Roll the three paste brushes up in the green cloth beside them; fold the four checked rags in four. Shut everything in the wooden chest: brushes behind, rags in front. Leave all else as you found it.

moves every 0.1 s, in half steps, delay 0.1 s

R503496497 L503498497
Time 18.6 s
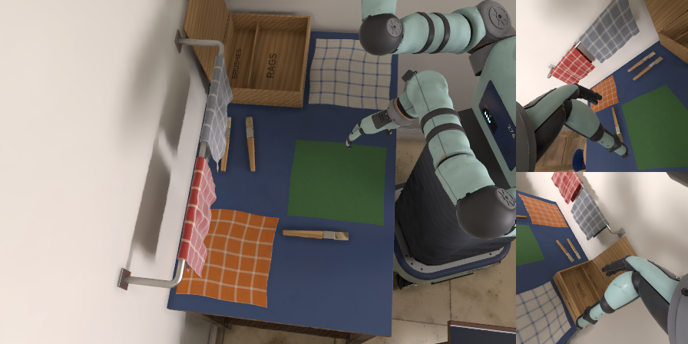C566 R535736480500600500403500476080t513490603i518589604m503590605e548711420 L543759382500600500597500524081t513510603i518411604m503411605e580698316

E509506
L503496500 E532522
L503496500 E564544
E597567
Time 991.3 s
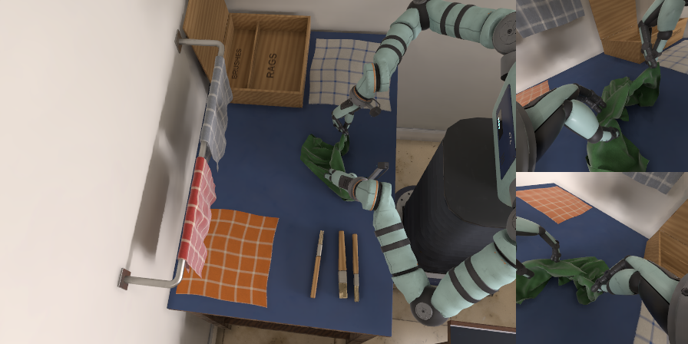C566 R535814415515592464403521512000t512545603i518537603m503544608e593781490 L533825385514588545596500470041t513487604i517434605m503434605e576796289

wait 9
R500492498498500502500 L501492496
R498484498 L499488490502500500500
R496474497497500504500 L496482484506500497500
R493466495495502509500t506527484 L495476478508500497500
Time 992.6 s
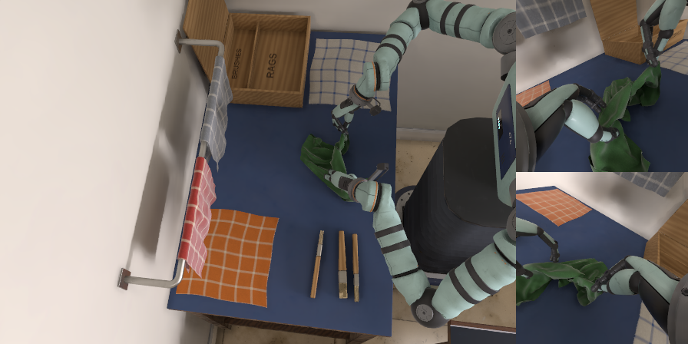C566 R534810415512592462402518512000t512545603i518537603m503545608e593780490 L532822382515587547596500471041t513487604i517434605m503434605e576795287

R493462495495502511500 L495472474508500499500
R493458493495500511500 L495470474510500499500
R491456493493500511500 L493470475510500497500
R489456493493502511500 L492472473510500497500
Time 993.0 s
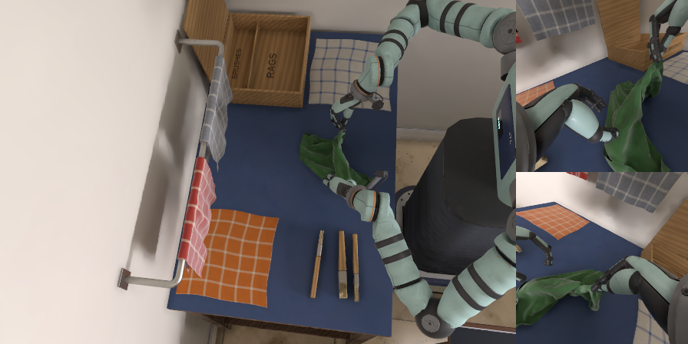C566 R532801413505591458401511512000t512545603i518537603m503545608e592778491 L530816377516583553596500471041t513487604i517434605m503434605e577791280

R487452494491502509500 L491474475512500496500
R487448494487500512500 L489478475512500498500
R485444496483500512500 L489482475514500498500
R483442496481500512500 L487484475514500498500
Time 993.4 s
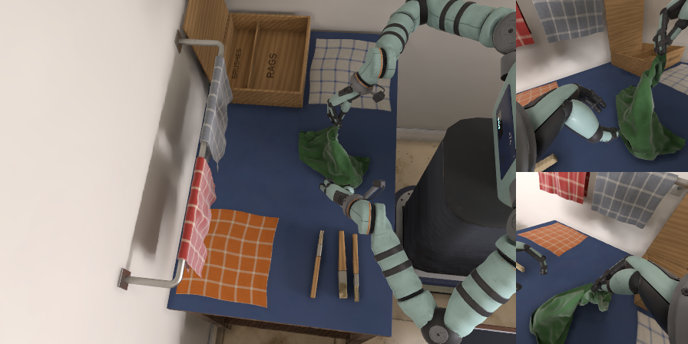C566 R528792412498587450401504512000t512546603i518537603m503545608e591775491 L528812372518578560596501471041t513487604i517434605m503434605e580787274

R483440494481500512500 L487484475514500498500
R483440494481500512500 L487484475516500498500
R483440494481500512500 L485484476516500500500
R483440494481500512500 L487484477516500498500
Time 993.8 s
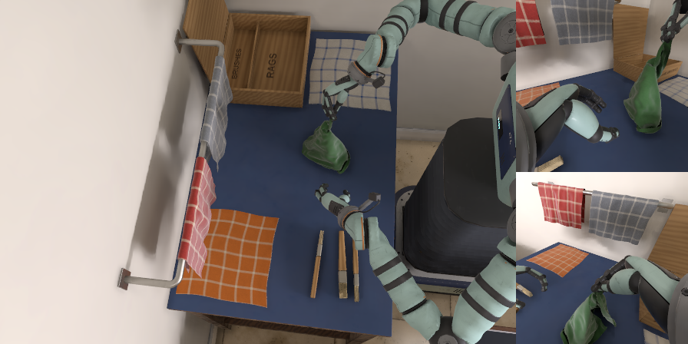C566 R524778410491578439401497512000t512546603i518537603m503545608e591774492 L525809367518570569596504471041t513487604i517434605m503434605e582784270

R481442496481500512500 L487486479516502498500
R481442496481500512500 L486488486516502498500
R483440496479498513500 L483490490518500498500
R483440496479498513500 L483490496520500497500
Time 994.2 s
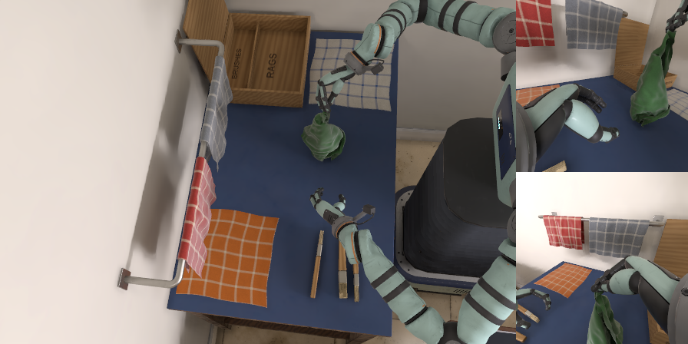C566 R519765409485567428401490512000t512546603i518537603m503545608e589773491 L521807363520561577595506470041t513487604i517434605m503434605e583783268

R482442498481498512500 L484490500520500497500
R484442498481498512500 L482492500520500497500
R484444498483498512500 L484494502518502498500
R486448498485498512500 L486494502516502496500
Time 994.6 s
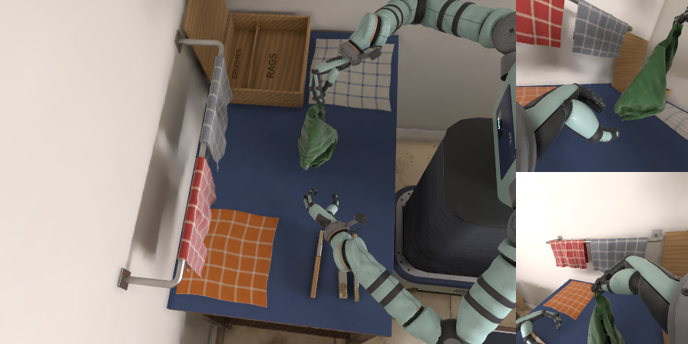C566 R515753408481556419402483512000t512546603i518537603m503545608e587773489 L517805364522548585595508471041t513487604i517434605m503434605e584787271

R490462499487498508500 L490494501512500498500
R494474499491500505500 L494496503508500499500
L498496502504500499500
R502494500498500502500
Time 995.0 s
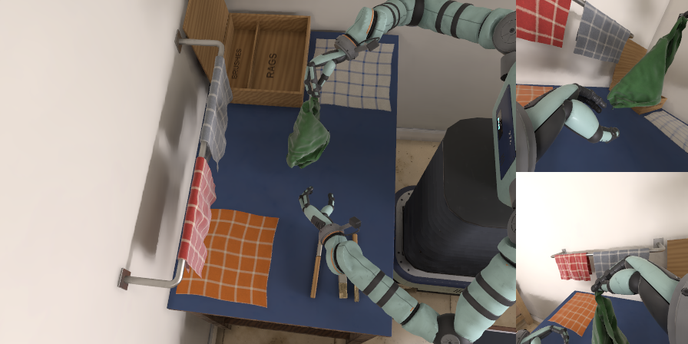C566 R513747408479549415403479512000t512546602i518537603m503545608e586773488 L515804364523542588595509471041t513487604i517434605m503434605e584791273

hold
hold
hold
hold
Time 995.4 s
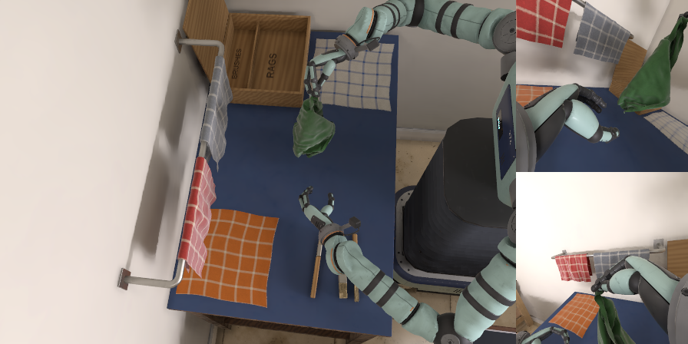C566 R513747408479549415403479512000t512546602i518537603m503545608e586773488 L515804364523542588595509471041t513487604i517434605m503434605e584791273

hold
hold
hold
hold
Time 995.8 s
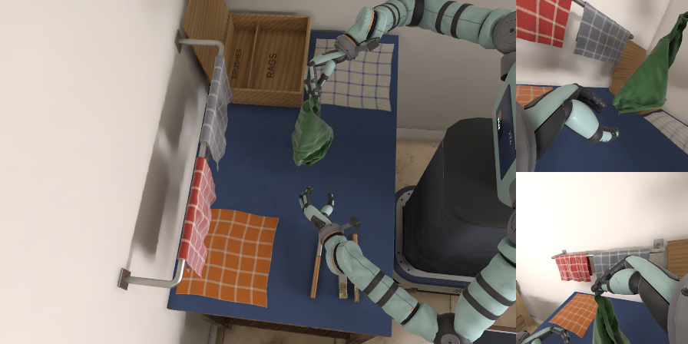C566 R513747408479549415403479512000t512546602i518537603m503545608e586773488 L515804364523542588595509471041t513487604i517434605m503434605e584791273

hold
hold
hold
hold
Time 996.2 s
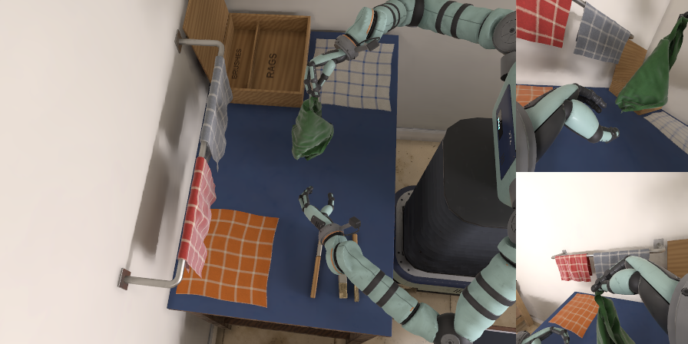C566 R513747408479549415403479512000t512546602i518537603m503545608e586773488 L515804364523542588595509471041t513487604i517434605m503434605e584791273

hold
hold
hold
hold
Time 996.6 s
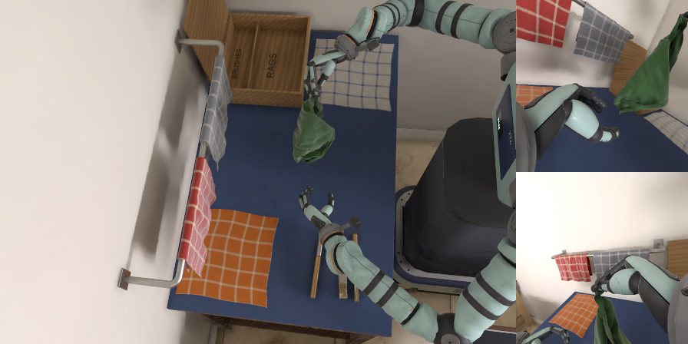C566 R513747408479549415403479512000t512546602i518537603m503545608e586773488 L515804364523542588595509471041t513487604i517434605m503434605e584791273

hold
hold
hold
hold
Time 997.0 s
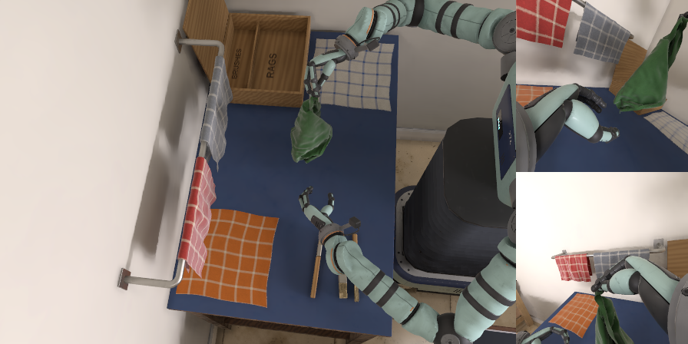C566 R513747408479549415403479512000t512546602i518537603m503545608e586773488 L515804364523542588595509471041t513487604i517434605m503434605e584791273

hold
hold
hold
hold
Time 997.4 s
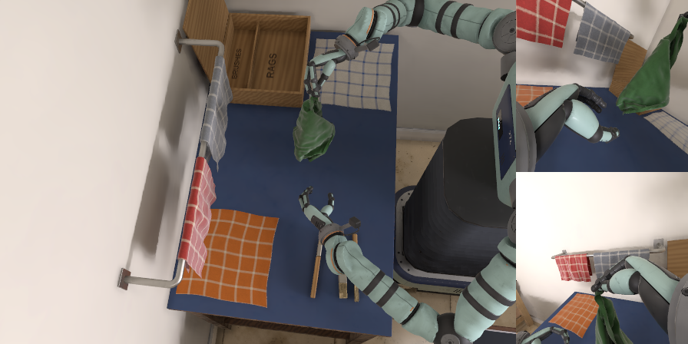C566 R513747408479549415403479512000t512546602i518537603m503545608e586773488 L515804364523542588595509471041t513487604i517434605m503434605e584791273

hold
hold
hold
hold
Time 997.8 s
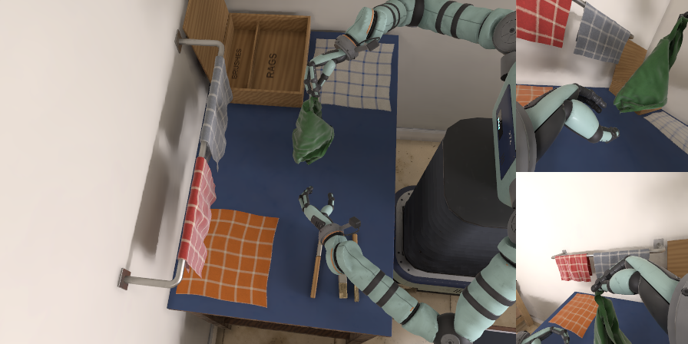C566 R513747408479549415403479512000t512546602i518537603m503545608e586773488 L515804364523542588595509471041t513487604i517434605m503434605e584791273

hold
hold
hold
hold
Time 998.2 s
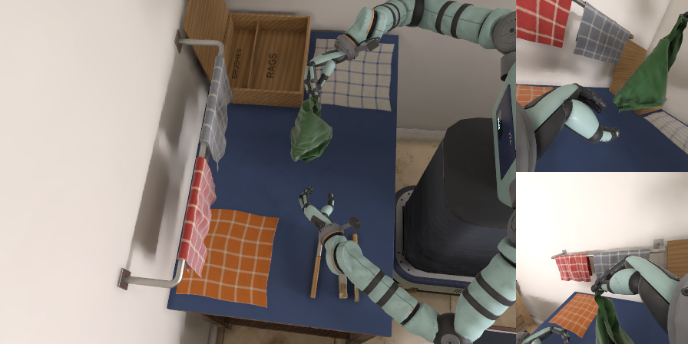C566 R513747408479549415403479512000t512546602i518537603m503545608e586773488 L515804364523542588595509471041t513487604i517434605m503434605e584791273

hold
hold
hold
hold
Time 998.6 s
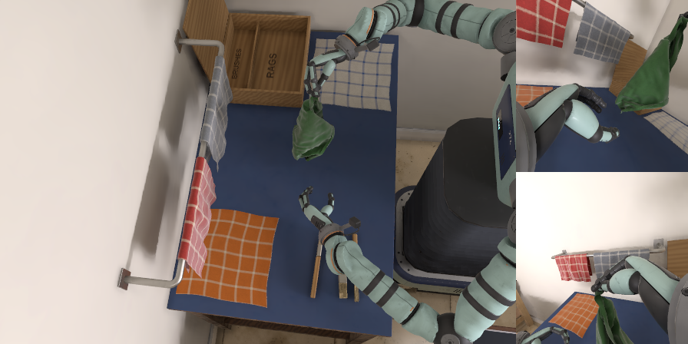C566 R513747408479549415403479512000t512546602i518537603m503545608e586773488 L515804364523542588595509471041t513487604i517434605m503434605e584791273

hold
hold
hold
hold
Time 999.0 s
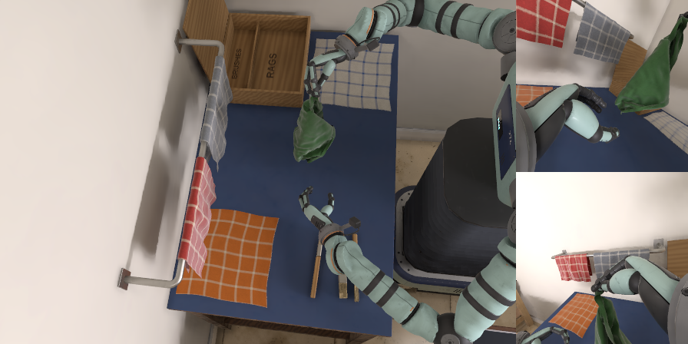C566 R513747408479549415403479512000t512546602i518537603m503545608e586773488 L515804364523542588595509471041t513487604i517434605m503434605e584791273

hold
hold
hold
hold
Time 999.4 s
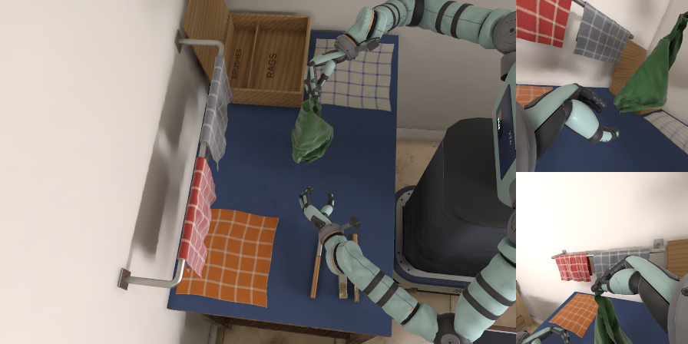C566 R513747408479549415403479512000t512546602i518537603m503545608e586773488 L515804364523542588595509471041t513487604i517434605m503434605e584791273

hold
hold
hold
hold
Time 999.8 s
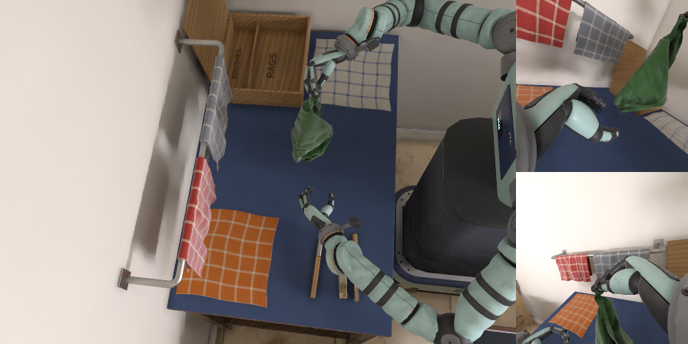C566 R513747408479549415403479512000t512546602i518537603m503545608e586773488 L515804364523542588595509471041t513487604i517434605m503434605e584791273

hold
hold
hold
hold
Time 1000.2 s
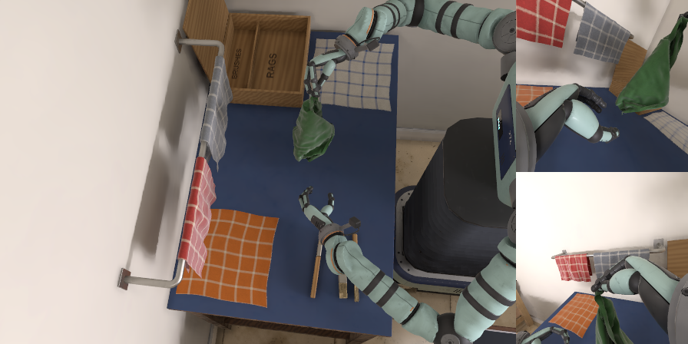C566 R513747408479549415403479512000t512546602i518537603m503545608e586773488 L515804364523542588595509471041t513487604i517434605m503434605e584791273

hold
hold
hold
hold
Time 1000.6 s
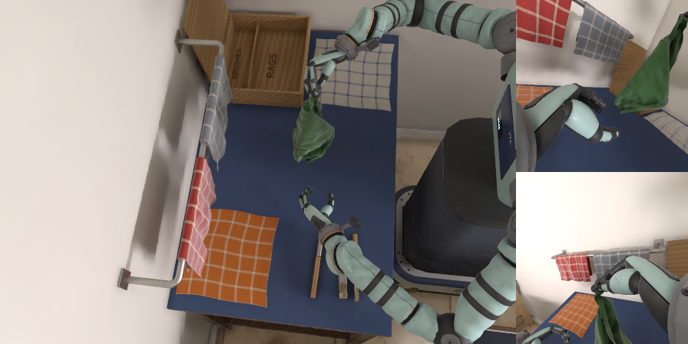C566 R513747408479549415403479512000t512546602i518537603m503545608e586773488 L515804364523542588595509471041t513487604i517434605m503434605e584791273

hold
hold
hold
hold
hold
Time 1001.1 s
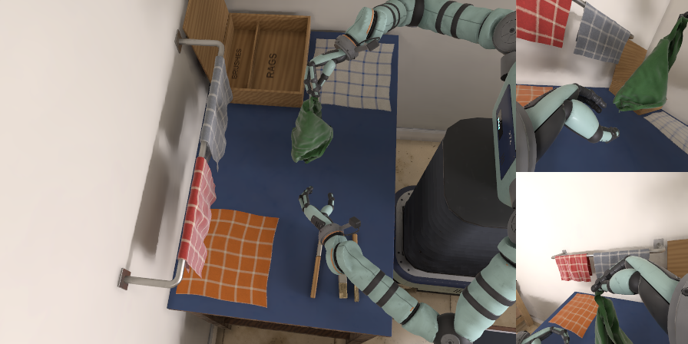C566 R513747408479549415403479512000t512546602i518537603m503545608e586773488 L515804364523542588595509471041t513487604i517434605m503434605e584791273

hold
hold
hold
hold
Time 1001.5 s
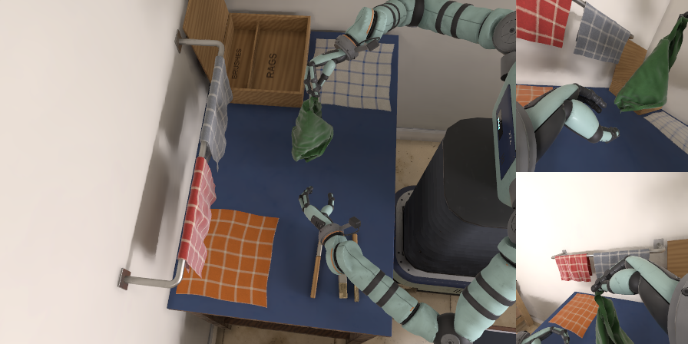C566 R513747408479549415403479512000t512546602i518537603m503545608e586773488 L515804364523542588595509471041t513487604i517434605m503434605e584791273

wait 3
L499498504500502500500t500506500i500495500m500494500
L495498511500506498500t500510500i500490500m500490500
L488496520500510498500
L483496526500512498500t500505500
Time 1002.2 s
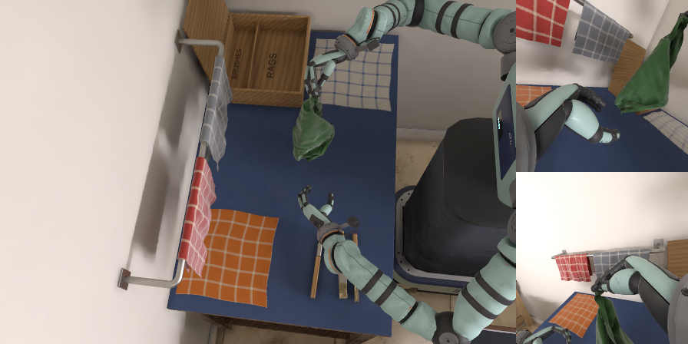C566 R513747407479549415403479512000t512546602i518537603m503545608e586773488 L514804365526542587594508468054t513494604i517427605m503427605e582791276

L480496529499514496500
L480498531499516496500
L480498533499516496500
L478496533499514496500
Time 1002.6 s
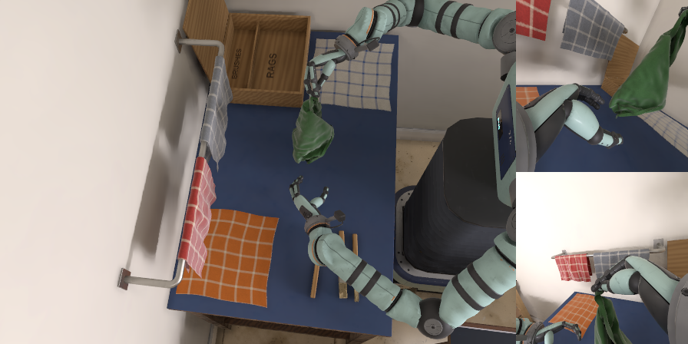C566 R513747408479549415403479512000t512546602i518537603m503545608e586773488 L509805372538541583590505457060t513497604i517424605m503424605e573791286

L478496531499514496500
L480496531499516496500
L480496531500516498500
L478496533500516498500
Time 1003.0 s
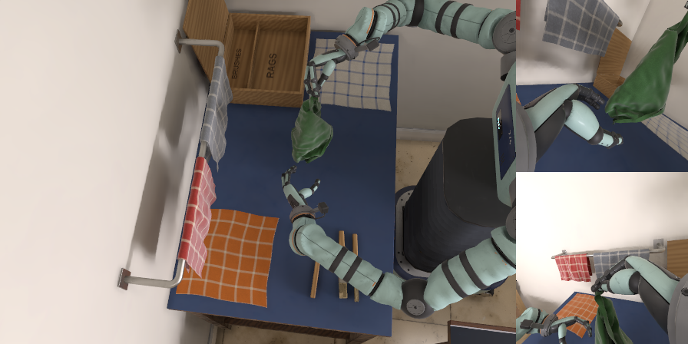C566 R513747408479549415403479512000t512546602i518537603m503545608e586773488 L503804380550539577583502445060t513497604i517424605m503424605e565788297

L480496531499514496500
L483496528499512496500
L488496520500510498500
L494496513
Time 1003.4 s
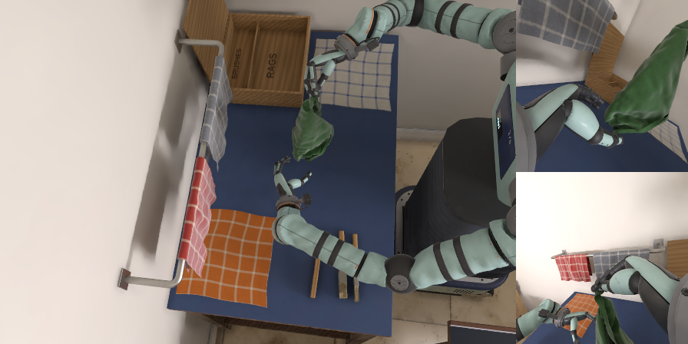C566 R513747408479549415403479512000t512546602i518537603m503545608e586773488 L500804385559537572578500437060t513497604i517424605m503424605e558783310

L499496506498502500500
hold
hold
L504498499
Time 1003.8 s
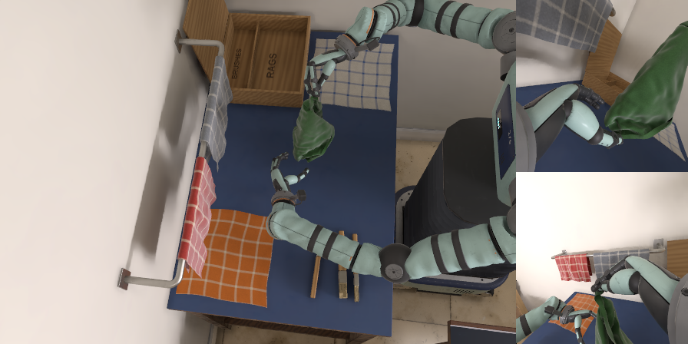C566 R513747408479549415403479512000t512546602i518537603m503545608e586773488 L499804386560538571576500436060t513497604i517424605m503424605e557782312

L506502503
L509506509
L512508515
L514508516
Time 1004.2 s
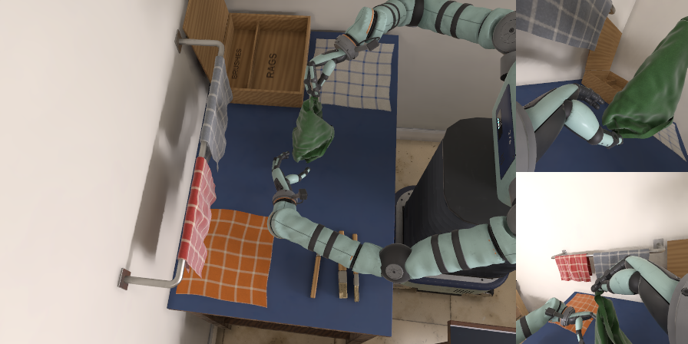C566 R513747408479549415403479512000t512546602i518537603m503545608e586773488 L500806388560538571576499436060t513497604i517424605m503424605e558784312

L516508516
L514510516
L514510516
L514510516
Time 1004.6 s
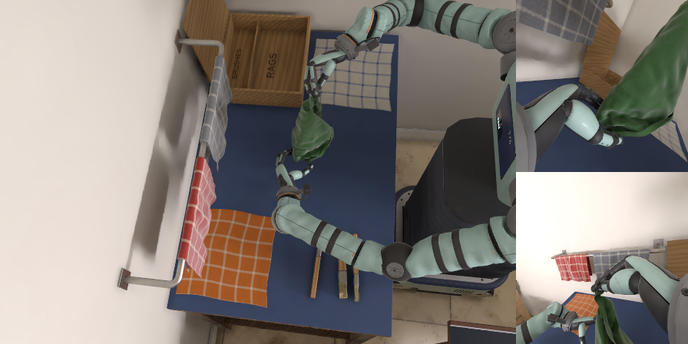C566 R513747408479549415403479512000t512546602i518537603m503545608e586773488 L503809392560538571576499436060t513497604i517424605m503424605e559786313

L514510516
L514510516
L514508514
L509504509
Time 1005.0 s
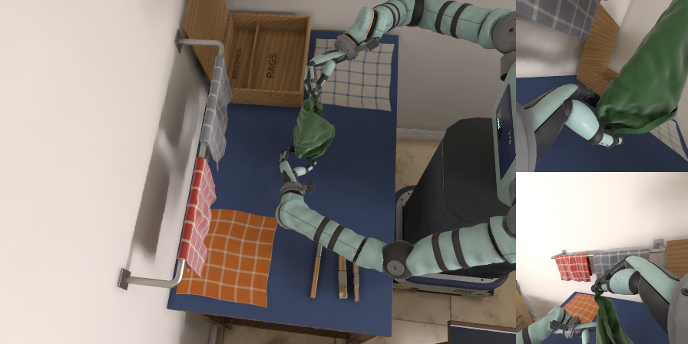C566 R513747408479549415403479512000t512546602i518537603m503545608e586773488 L505812396560538571576500436060t513497604i517424605m503424605e560788315

L507502505
hold
L504498499
hold
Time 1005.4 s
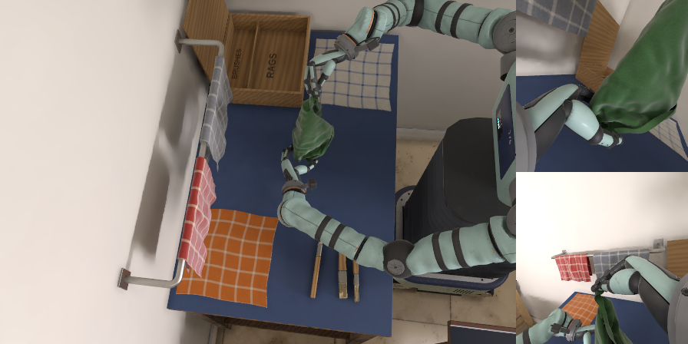C566 R513747408479549415403479512000t512546602i518537603m503545608e586773488 L506813397560538571577499436060t513497604i517424605m503424605e561788315

hold
Lt500497500i500503500m500502500
Lt500494500i500507500m500505500
hold
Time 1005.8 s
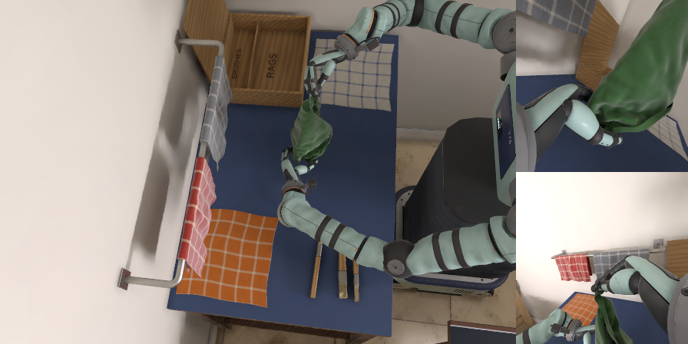C566 R513747408479549415403479512000t512546602i518537603m503545608e586773488 L506813397560538571577499436055t513495604i517427605m503426605e561788315

Lt500495500i500506500m500505500
Lt500495500i500506500m500505500
Lm500505500
Lt500496500i500505500m500505500
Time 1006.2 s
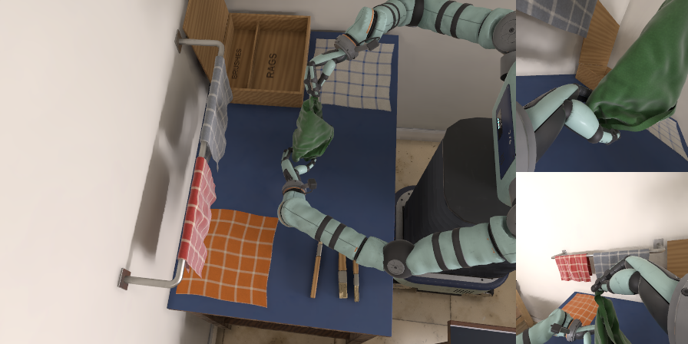C566 R513747408479549415403479512000t512546602i518537603m503545608e586773488 L506813397560538571577499436043t513489604i517435605m503432605e561788315

Lt500496500i500505500m500505500
Lt500496500m500505500
Lt500496500i500504500m500505500
Lt500496500i500504500m500505500
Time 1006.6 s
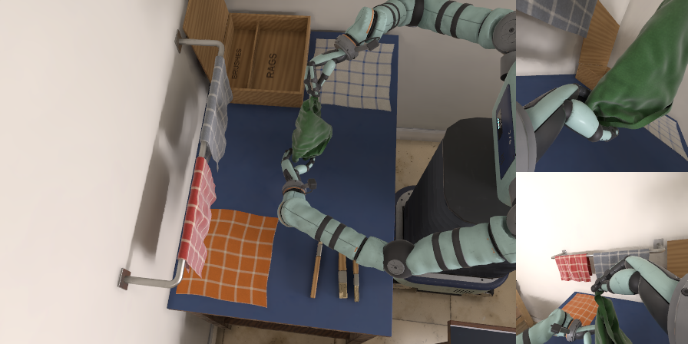C566 R513747408479549415403479512000t512546602i518537603m503545608e586773488 L506813397560538571577499436033t513484604i517440605m503439605e561788315

Lt500496500m500505500
Lt500496500i500504500m500505500
Lt500496500i500504500m500505500
Lt500496500m500505500
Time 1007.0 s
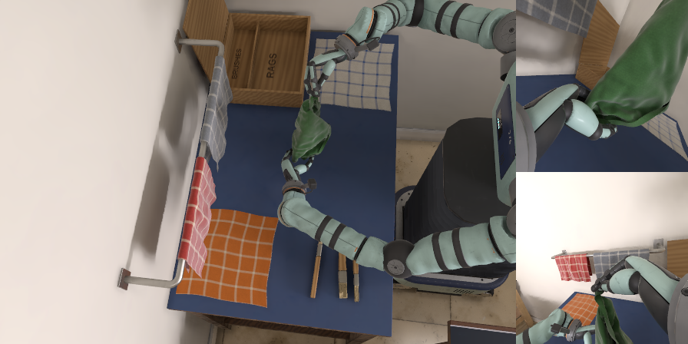C566 R513747408479549415403479512000t512546602i518537603m503545608e586773488 L506813397560538571577499436023t513480605i517444605m503445605e561788315

Lt500495500i500504500m500505500
Lt500495500i500504500m500505500
Lt500495500i500504500m500505500
Lt499495500i500504500m500505500
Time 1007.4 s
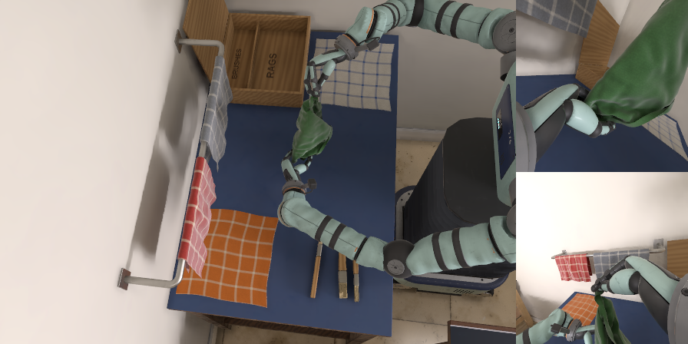C566 R513747408479549415403479512000t512546602i518537603m503545608e586773488 L506813397560538571577499436011t513474605i517449605m503451605e561788315

Lt499495500i500504500m500505500
Lt500495500i500504500m500506500
Lt500495500i500504500m500506500
Lt500495500i500504500m500506500
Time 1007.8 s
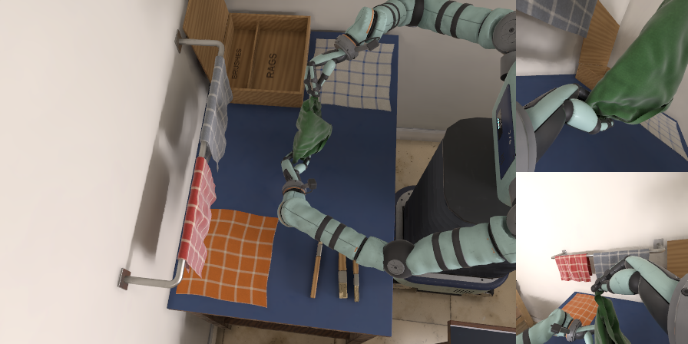C566 R513747408479549415403479512000t512546602i518537603m503545608e586773488 L506813397560538571577499436001t513469605i517454605m503457606e561788315

Lt500495500i500505500m500505500
Lt500495500i500505500
Lt500494500i500505499
Lt500493499i500506498
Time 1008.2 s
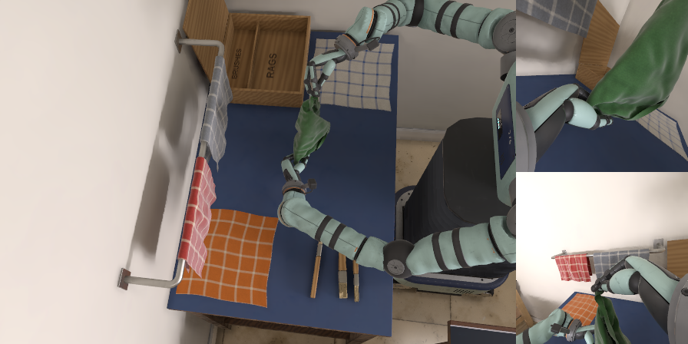C566 R513747408479549415403479512000t512546602i518537603m503545608e586773488 L506813397560538571577499436000t513466606i518458605m503461606e561788315

Lt500493497m501503498
Lt501486495i499508497m501505497
Lt502482494i499510496m501506497
hold
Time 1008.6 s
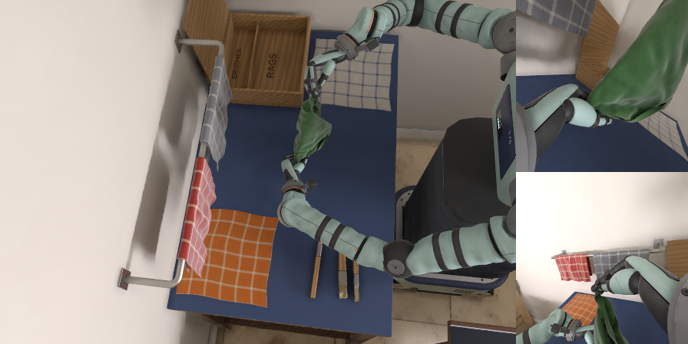C566 R513747408479549415403479512000t512546602i518537603m503545608e586773488 L506813397560538571577499436000t512465605i518460605m503462606e561788315

hold
hold
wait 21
R502498500502500500500t505524486i497484491 L503492496500498502500t501481493i496510495m500505497
R502500502t505522488i497485492m501485492 L503486490498496502500t502477491i495513494m501506496
